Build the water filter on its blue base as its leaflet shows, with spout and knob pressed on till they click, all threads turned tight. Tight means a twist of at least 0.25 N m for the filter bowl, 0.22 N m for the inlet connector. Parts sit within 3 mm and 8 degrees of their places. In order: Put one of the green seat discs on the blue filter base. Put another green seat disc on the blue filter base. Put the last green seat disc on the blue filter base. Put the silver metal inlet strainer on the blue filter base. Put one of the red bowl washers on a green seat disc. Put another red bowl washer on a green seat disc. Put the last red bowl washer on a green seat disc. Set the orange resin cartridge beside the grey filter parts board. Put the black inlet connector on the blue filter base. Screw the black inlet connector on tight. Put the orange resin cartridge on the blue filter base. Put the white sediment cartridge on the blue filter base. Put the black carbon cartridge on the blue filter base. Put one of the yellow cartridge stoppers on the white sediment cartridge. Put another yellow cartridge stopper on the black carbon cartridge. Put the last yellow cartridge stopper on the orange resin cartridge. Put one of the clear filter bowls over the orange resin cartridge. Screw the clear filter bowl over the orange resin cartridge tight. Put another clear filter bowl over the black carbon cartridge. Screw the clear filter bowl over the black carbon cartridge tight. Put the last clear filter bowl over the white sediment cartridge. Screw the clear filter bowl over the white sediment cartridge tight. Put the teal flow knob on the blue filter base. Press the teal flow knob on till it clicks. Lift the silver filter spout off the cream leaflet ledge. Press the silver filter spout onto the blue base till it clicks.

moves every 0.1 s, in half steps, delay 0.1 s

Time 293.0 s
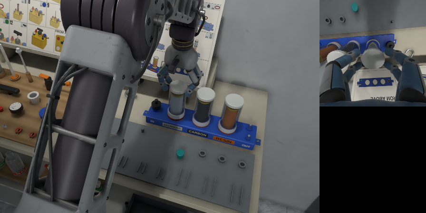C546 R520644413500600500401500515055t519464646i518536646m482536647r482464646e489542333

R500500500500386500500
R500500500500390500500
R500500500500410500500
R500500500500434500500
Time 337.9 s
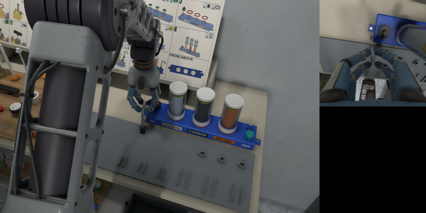C546 R493658406498600494599501486006t518489647i518512647m482511647r482488647e478541336

R500496500t500511495i500484493m500485493r500515493
R500480500r500514494
R503462499m500486494
R513446494500502500500
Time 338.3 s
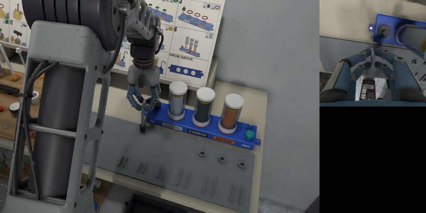C546 R493654406498600494599501486005t518490646i518511646m482510646r482489646e477539334

R531438488500508500500
R561444477500520500500
R586460466501532498500
R598474462501542498500
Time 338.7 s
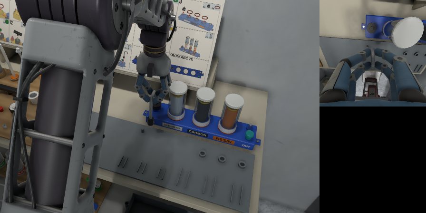C546 R503644402498600494597501476005t518490646i518511646m482510646r482489646e480535328

R598484462501548498500
R596492462499550497500
R593494463500552496500
R592498465500554496500
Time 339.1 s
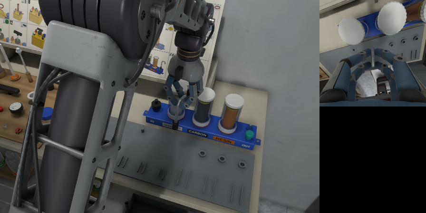C546 R524640394498600496582500443005t518490646i518511646m482510646r482489646e488533322

R590498464502556497500
R591500466501556498500
R590500468499556497500
R590502471499556497500
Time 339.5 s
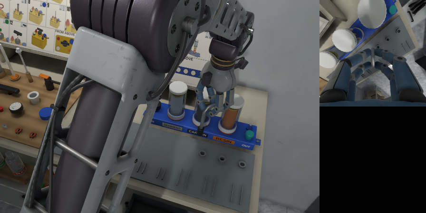C546 R544640386498600498551499414005t518490646i518511646m482510646r482489646e497533318

R594500473502556497500
R595500479502556497500
R596500488499554497500
R596500507499550497500
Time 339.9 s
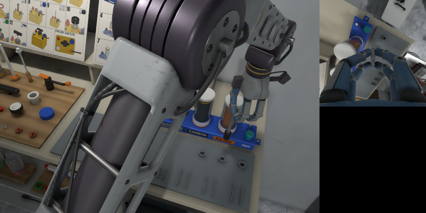C546 R564640380499600499510500400005t518490646i518511646m482510646r482489646e507537316

R592502530501546498500
R572504558502542497500
R551508578501534498500
R528518566501520498500
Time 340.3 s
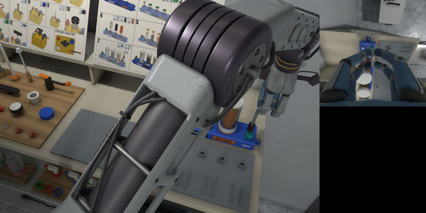C546 R583641391500600500473500404005t518490646i518511646m482510646r482489646e520553325

R516524538501510498500
R507514516
R501506505
hold
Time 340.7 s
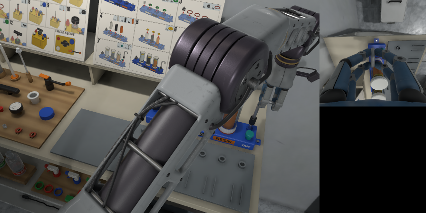C546 R586644396500600500469500405005t518490646i518511646m482510646r482489646e523559329

hold
R500502500
R499504502500498500500
R499508502500496500500
R499508502
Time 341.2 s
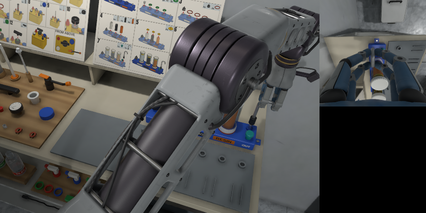C546 R586645396500600500470501405005t518490646i518511646m482510646r482489646e523559329

R499510502
R500510500
R500512500
R500512500
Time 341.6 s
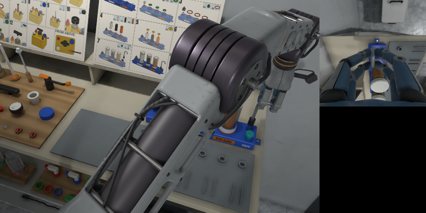C546 R585647397501600500471501404005t518490646i518511646m482510646r482489646e523560330

R500512500
R500510500
R500510500
hold
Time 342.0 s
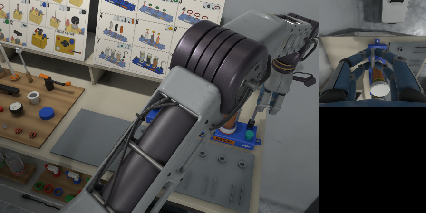C546 R585649397501600500471501404005t518490646i518511646m482510646r482489646e523561330

hold
hold
R500508500t500513494i500481491m500482491r500518491
R500516500t500522488i500469482m500470482r500530482
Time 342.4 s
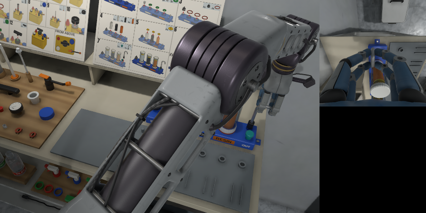C546 R585650397501600500471501404004t518490646i518511646m482510646r482489646e523561330

R502522501t500529482i500460473m500461473r500539473
R500528500t500529482i500460472m500461473
R498530499
R498528499
